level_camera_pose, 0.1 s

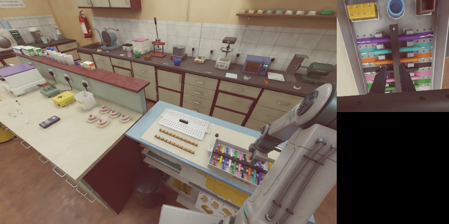R 449 653 368, 0 100 0, -47 0 -88, 24. Base. Camera 725, 0 64 77, 100 0 0
R612663342500600500453500412024 B500500500

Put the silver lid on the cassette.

R602662353500600500453500412034
